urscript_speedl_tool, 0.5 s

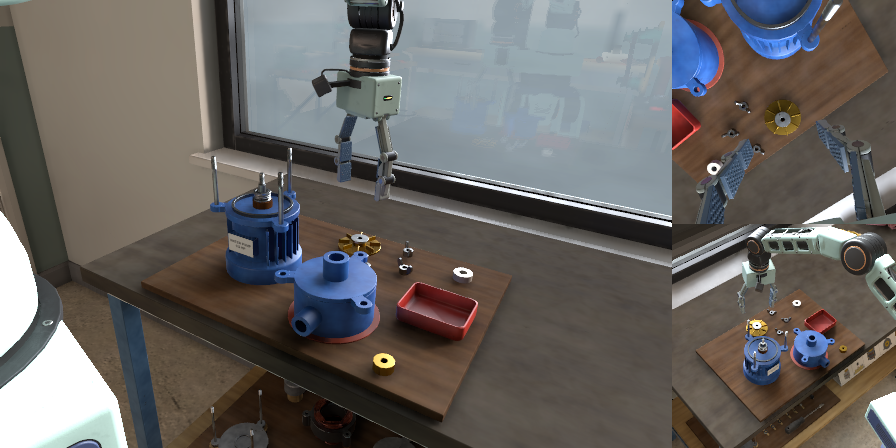R 57 281 781, 0 100 1, -60 -1 80, 92. Base. Camera 423, 2 42 91, 100 -4 0

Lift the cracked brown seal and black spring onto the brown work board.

speedl(in_tool([0.152, 0.031, -0.177, -0.01, 0.00, 0.00]), a=5)
rq_move(163)
set_base([0.000, 0.000, 0.000])
